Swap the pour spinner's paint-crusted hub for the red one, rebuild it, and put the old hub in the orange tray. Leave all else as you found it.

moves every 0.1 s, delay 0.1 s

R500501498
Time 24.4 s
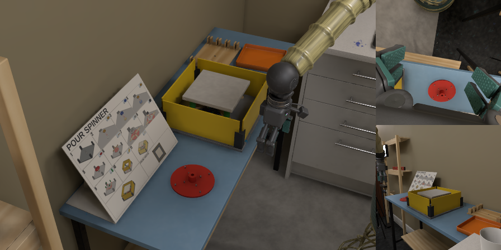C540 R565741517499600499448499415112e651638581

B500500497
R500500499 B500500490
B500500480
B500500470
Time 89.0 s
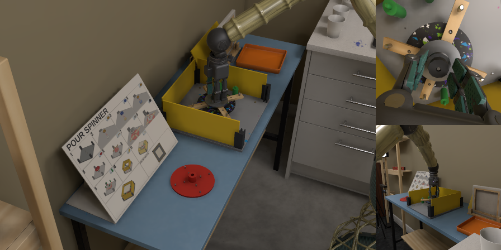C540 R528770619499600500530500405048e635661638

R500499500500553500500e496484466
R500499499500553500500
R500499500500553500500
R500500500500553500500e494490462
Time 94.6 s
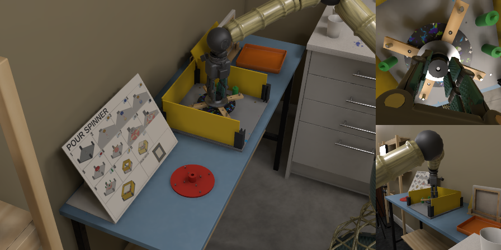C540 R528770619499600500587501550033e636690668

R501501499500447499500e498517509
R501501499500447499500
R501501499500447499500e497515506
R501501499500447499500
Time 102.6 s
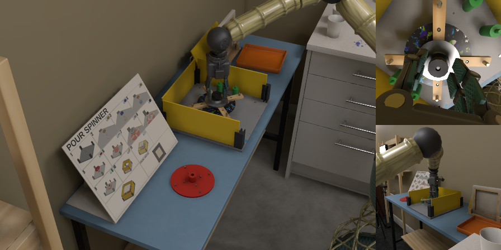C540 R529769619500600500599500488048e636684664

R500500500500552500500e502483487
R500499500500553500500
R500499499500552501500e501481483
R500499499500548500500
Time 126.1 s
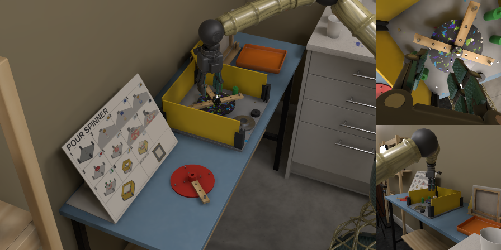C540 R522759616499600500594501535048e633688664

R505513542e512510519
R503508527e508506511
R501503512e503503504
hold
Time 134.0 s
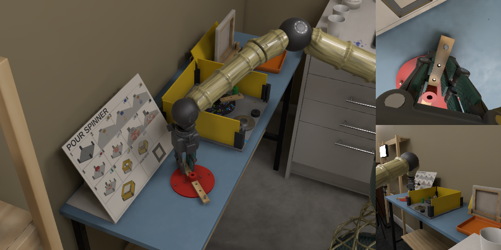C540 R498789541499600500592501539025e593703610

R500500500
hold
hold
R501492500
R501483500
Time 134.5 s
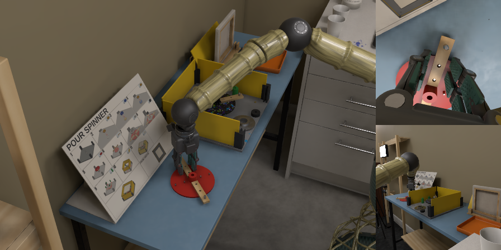C540 R498789541499600500592501539038e593703610

R501471502500501500500
R501463506500504500500
R504458518500512500500e513477511
R508457532500521500500e519473520
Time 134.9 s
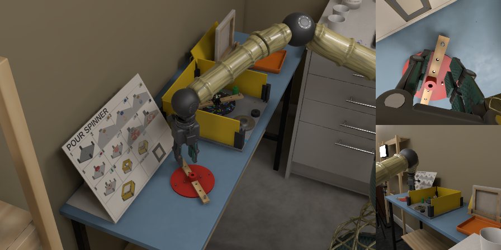C540 R498778543499600500593501537038e595697610

R511458546500529500500e524470527
R512461553500533499511e527471529
R512470556500536499500e527474529
R512481557500537499500e527478528
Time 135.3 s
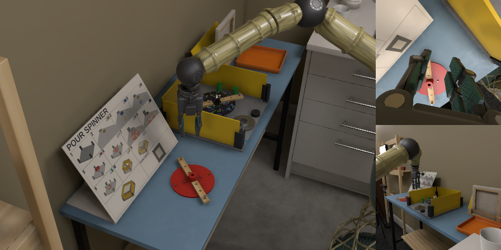C540 R503760561499600500600501498038e605685621

R513491556500536499500e525483527
R512497556500536500500e524486526
R512500556501536500500e524487524
R513502556501536499500e523488522
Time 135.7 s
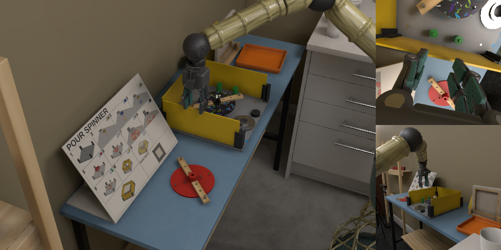C540 R508755585499600499584500446049e617677633

R512510553500535499500e520492520
R511518549500532500500e516497518
R508519536501523500500e510500513
R504515521501514500500
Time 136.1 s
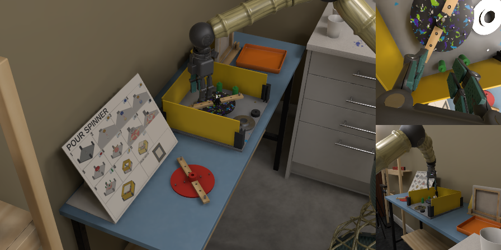C540 R514759608499600499546500411049e626673643

R502509508
hold
R500499500500500500500
hold
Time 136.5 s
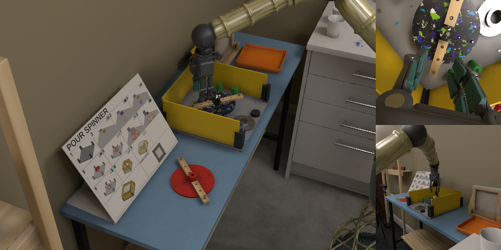C540 R515764614499600500534500406049e627674645

R500501499500500500487
R500508499
R499515499
R499524499
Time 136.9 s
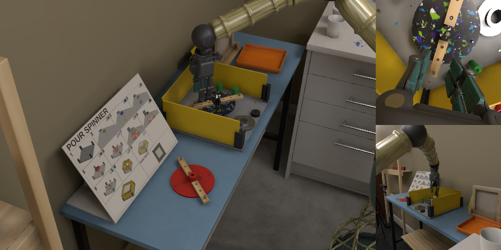C540 R515765614499600500534500406035e627674645

R499528499
R500523499
R500514499
R500505500
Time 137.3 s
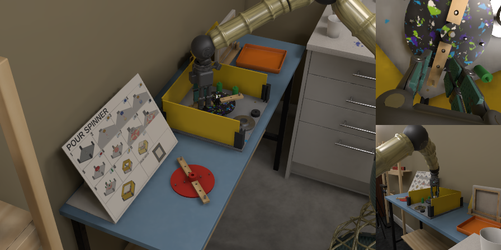C540 R515775614499600500534500406036e624678645

R500501500
R500500500500501500465
hold
hold
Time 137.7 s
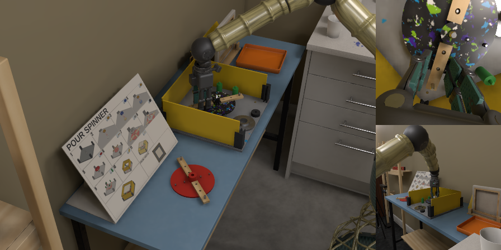C540 R515777614499600500534500406032e623678645

hold
hold
hold
R500492499e502499502
R500484499e504496501
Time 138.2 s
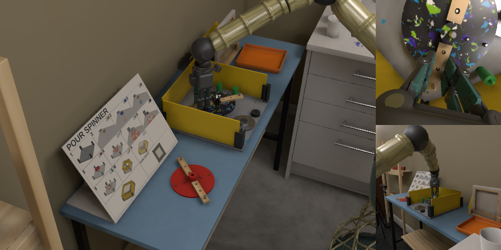C540 R515777614499600500533500406021e624678645

R500473499e506491498
R500465497e507488496
R498462488e504487490
R495465478500499500500e498488483
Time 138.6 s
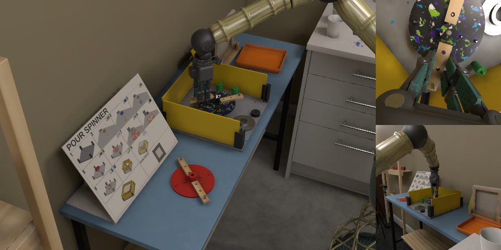C540 R514766613499600500533500406021e626675645

R490475463e490492476
R487485451500499500500e484496470
R486494446e480500466
R486498446500499500500e480502466
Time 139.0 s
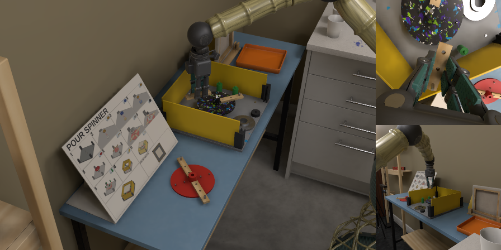C540 R511755599499600500534500406021e622671635

R487500446500499500500e480504466
R486501446500499500500e480505466
R486503445500499500500e480507465
R486507446e481509464
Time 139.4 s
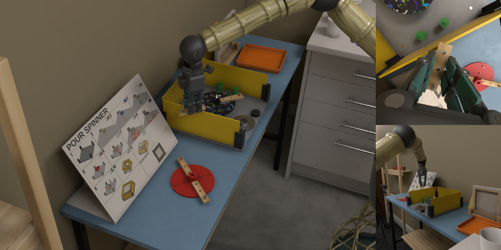C540 R504754575500600500536500407021e613672619

R487517446500499501500e479514464
R486527446500498501500
R486533447
R486536447499499500500
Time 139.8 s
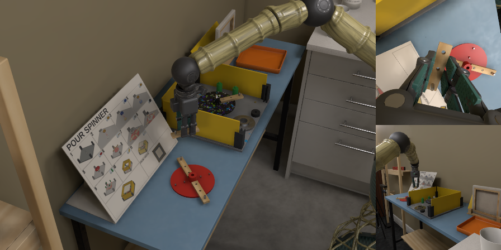C540 R498761552500600501537501407021e604678603

R486536447e479530462
R487534450500499501500e481531464
R490527461
R494518474
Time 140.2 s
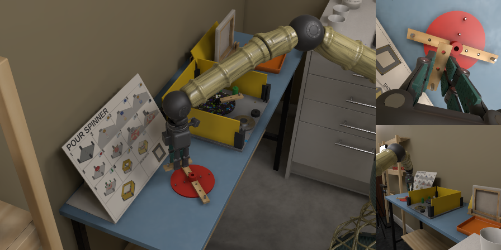C540 R492778527500600500539500408021e593694583

R497508488
hold
hold
hold
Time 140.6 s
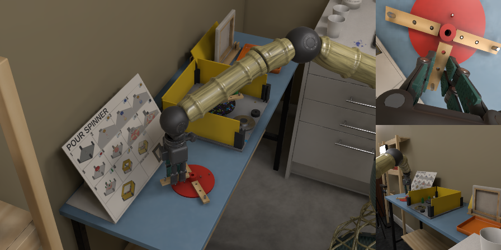C540 R490781522499600500539500408021e592696580

R500505500
R500512501
R500517501
R500516500
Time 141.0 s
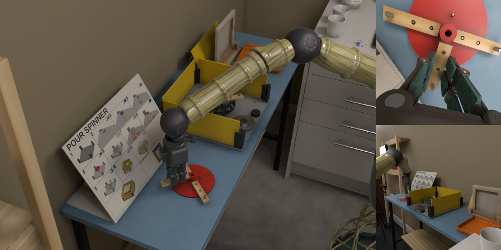C540 R490784522500600500539500408021e591697580

R500511500
R500507500
hold
hold
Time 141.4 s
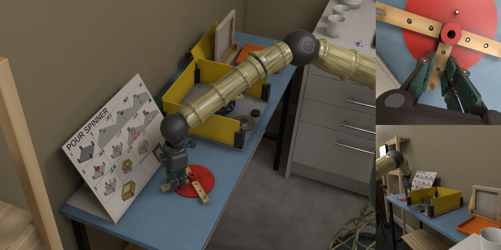C540 R490789523499600500539500408021e591699580

hold
R500501500499499500517
hold
R500500500500500500500
hold
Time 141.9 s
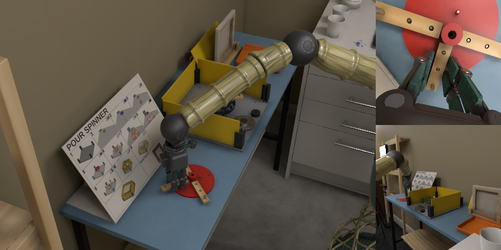C540 R490790523499600499540500408039e590699580

hold
R500500500
hold
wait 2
R500493500
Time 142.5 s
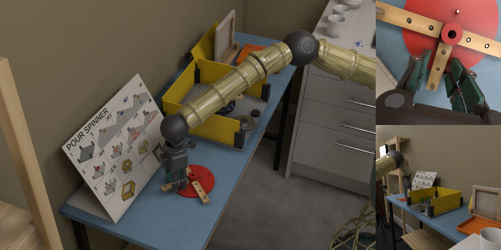C540 R490789522499600500539500408039e590699580

R501485502
R505474510
R511467520e512475521
R518462535500501500500e519467535
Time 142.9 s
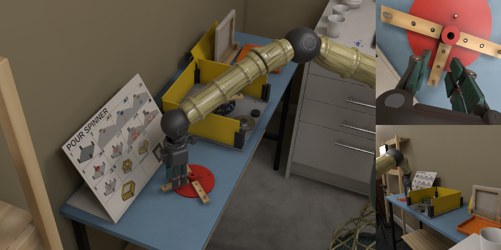C540 R491782525499600500539500408039e594692585

R523462547e525462543
R526461553e528462546
R527462554500501499500e530465545
R527467553e531470543
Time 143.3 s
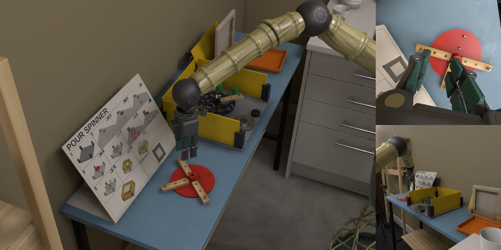C540 R500767542498600500539500408039e602679599

R527473554500501499510e532475543
R527483555e531481543
R527492554501501499500e529486541
R527498554501501499500e529489540
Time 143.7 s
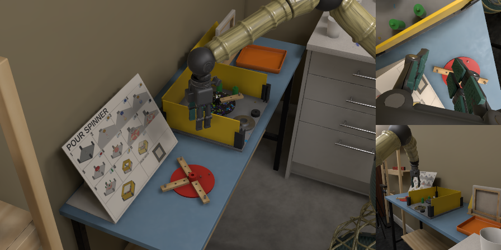C540 R512756565498600499537500407049e616668618

R527500553e529492539
R527501554500501499500e529494538
R527502554e530495538
R527506553501501499500e529498536
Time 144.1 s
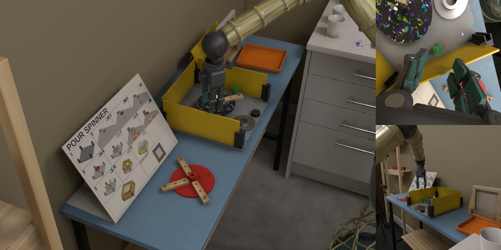C540 R524755588499600499536500407049e630664635

R526511552e528501535
R526516553500501499500e528504534
R525516550e527505532
R520513539e521505525
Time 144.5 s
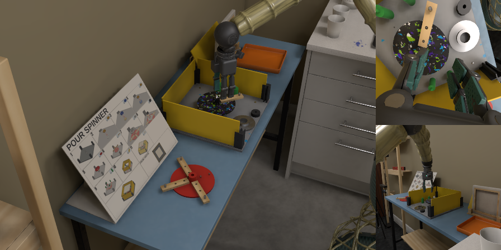C540 R535760611499600500535500406049e643664651

R513508526501501500500e514504516
R506504512
hold
R500500499
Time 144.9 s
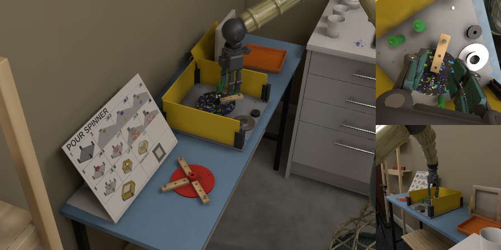C540 R542764624499600500534500406049e650666659

hold
hold
hold
R500507499500500500488
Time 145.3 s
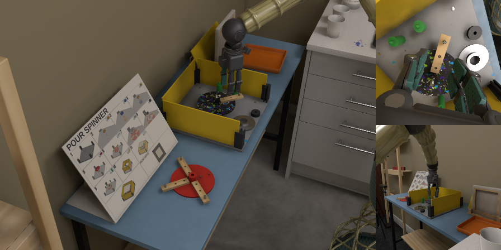C540 R542764624499600500534500406049e650666659

R500515499
R500524499500499500500
R500527499
R500521499
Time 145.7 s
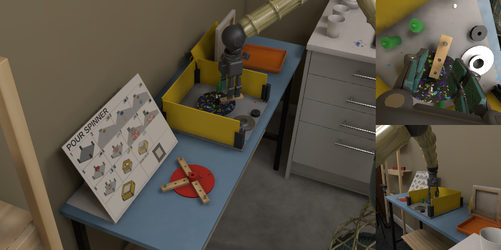C540 R542772624499600500535500406048e648667659

R500512500
R500505500
hold
R500500499
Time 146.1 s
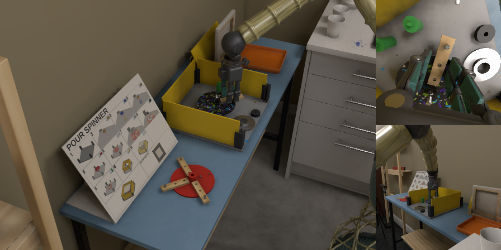C540 R542777624499600500535500406037e645669659

R500500499500500500464
hold
hold
hold
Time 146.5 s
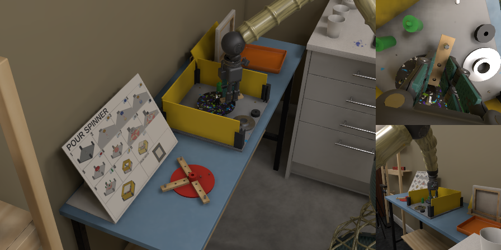C540 R542777624499600500535500406022e645669659

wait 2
R500492500e503500502
R501482500e506496501
R501470500e509491499
R500463498e510489497
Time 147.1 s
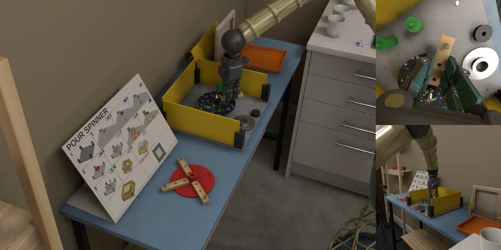C540 R542773624499600500535500406021e647669660

R498461492e507488493
R496465484e501488488
R491476468e491489480
R487488453e481492473
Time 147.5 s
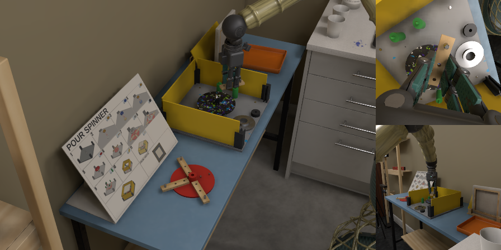C540 R541758621499600500535500406021e650663657

R485496444500499499500e475494468
R484499442500499500500e473496467
R485500442500499501500e474497467
R485500442e474498466
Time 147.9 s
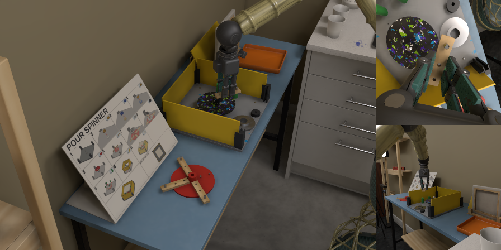C540 R534754595500600500536500407021e637660640

R485500442499499500500e475500464
R485500442e475502463
R485500442500499500500e476503463
R485501443500499501500e476504462
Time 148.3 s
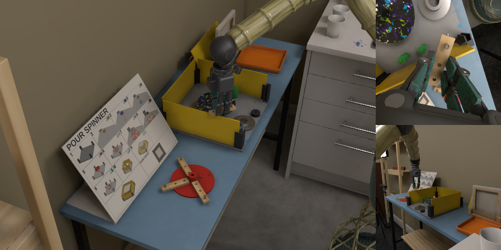C540 R528754573500600500537500407021e629660628

R485508442e475508461
R484517443499499500500
R485529447
R487539453500499501500
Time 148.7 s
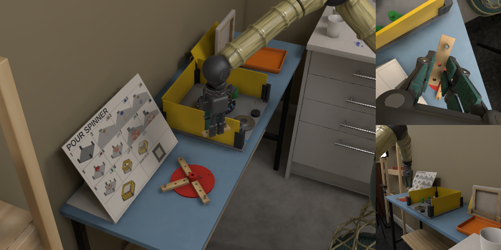C540 R520759546500600500538500408021e614666606

R492543468e478521477
R496541484
R498533496
R500522500
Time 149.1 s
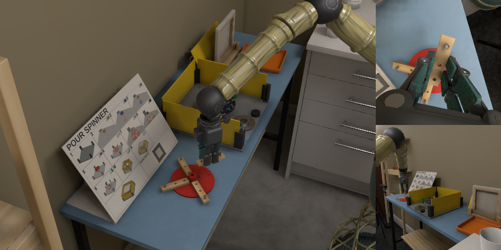C540 R517775534500600501539501408021e608672599

R501511500
hold
hold
hold
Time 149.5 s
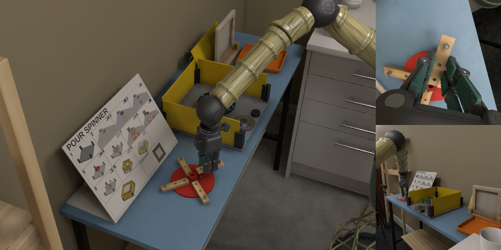C540 R517781534499600500539500408021e606674598

R499505500500499500500
R498511500
R498517500
R499518500
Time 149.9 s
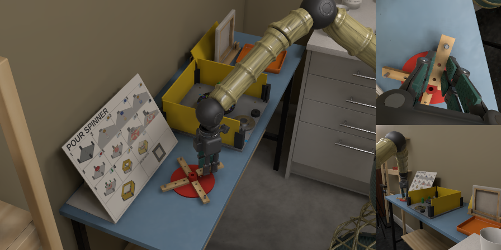C540 R517784534499600500540500408021e605676598

R500513500
R500507500
hold
hold
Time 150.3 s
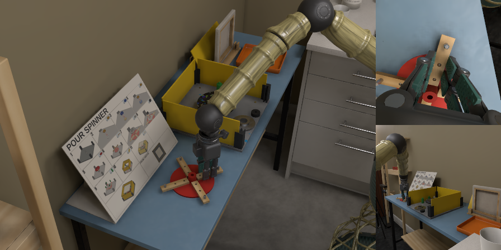C540 R516789534499600500540500408021e603678597

hold
R500501500500500500516
hold
hold
hold
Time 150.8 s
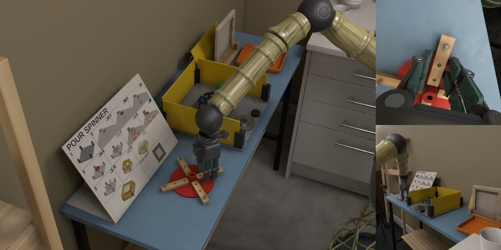C540 R516789534499600500540500408038e603678597

hold
hold
R500492500e501499505
R501483500e504495505
R501472501
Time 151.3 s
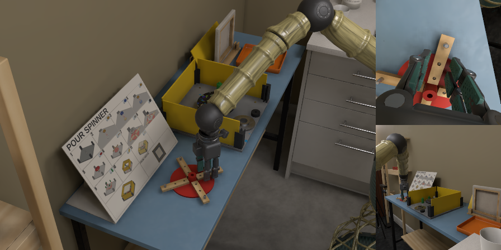C540 R516786534499600500540500408038e604677598

R501464502500499500500
R501459512500497500500
R503458525500494500500
R506458540500490500500e520486537
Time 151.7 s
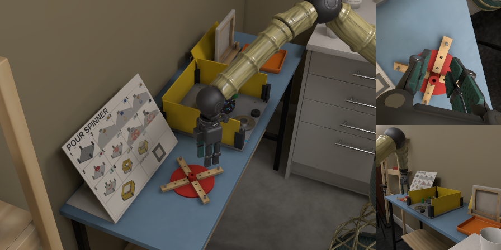C540 R517772537499600500542501409038e608672600

R507460551500487499500
R507469556500487499500
R507480556500486499518
R508490557500486500500e518503545
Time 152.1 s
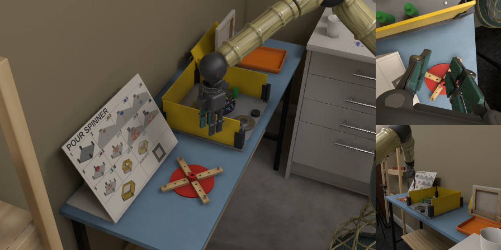C540 R520756559499600500558500419038e618666617

R507497558500486500500e517507545
R508501557500486499500e516508541
R507501555501486499500e517509539
R507502555501486500500e518511538
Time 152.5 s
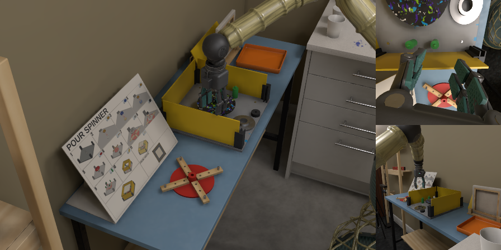C540 R524755584499600499575500433056e626668637

R507504556500487500500e518512536
R507507556500487500500e518513535
R507510552501487500500e516514531
R506509541501490500500e512512524
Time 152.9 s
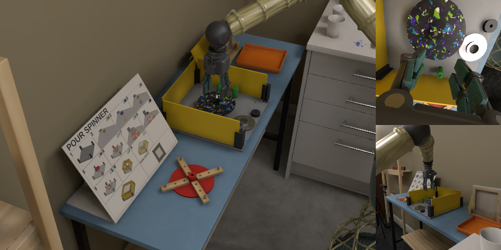C540 R527758611499600499588501452056e636675656

R504507528501494499500
R502502513501497500500
R500500502
R500499499500500500500
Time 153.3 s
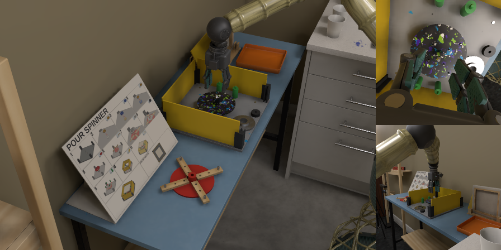C540 R528760619499600500591501458056e638677661

hold
R500501500500500500486
R500504499
R500510499
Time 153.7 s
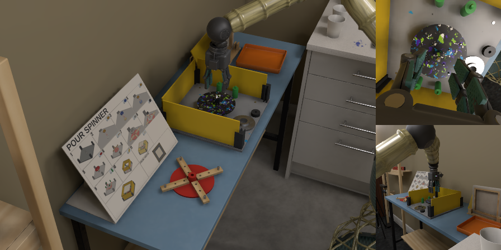C540 R528761619499600500591501458041e638677661

R500519499
R500525500
R500525500e494510504
R500521499e495510504
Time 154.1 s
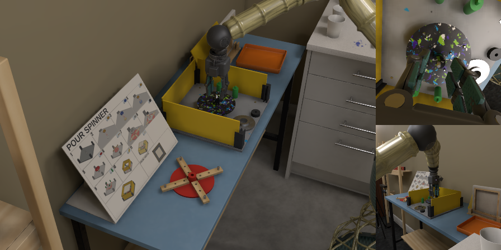C540 R528769619499600500590501457042e637679661

R500514499
R501509499
hold
R500501500
